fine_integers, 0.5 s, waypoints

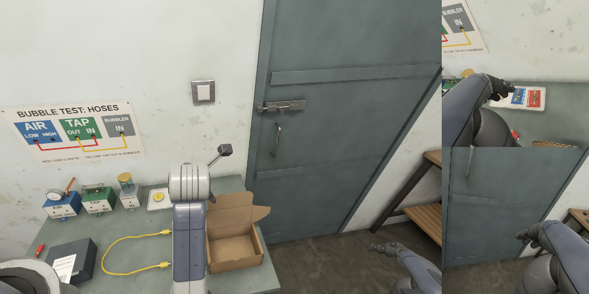R 391 -242 252, 24 25 -94, 96 -16 21, 96, tips 15 -12 123, 21 106 124, 4 106 125, -13 107 122, -28 104 102. L 480 206 288, 35 -17 -92, -54 -84 -5, 96, tips 15 12 123, 21 -106 124, 4 -106 125, -13 -107 122, -28 -104 102. Base. Head 18 37. Camera 117 26 731, 76 25 -60, 31 -95 0
39143,-24165,25237,-23093,-20113,-5486,9600,1493,-1203,12306,2112,10564,12424,394,10633,12532,-1255,10668,12163,-2816,10436,10223,48016,20604,28832,28863,-8678,6058,9600,1503,1196,12310,2111,-10563,12425,398,-10617,12531,-1256,-10691,12154,-2815,-10436,10223,0,0,0,3100,6378

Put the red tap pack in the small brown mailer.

39040,-24166,25271,-23106,-20117,-5504,9600,1492,-1200,12307,2112,10562,12425,393,10631,12533,-1256,10666,12164,-2816,10434,10224,47913,20611,28871,28860,-8686,6084,7688,1501,1195,12310,1589,-10563,12423,500,-4885,9636,-1154,-4906,10277,-2315,-6136,10623,-24,1,-1,3100,6378
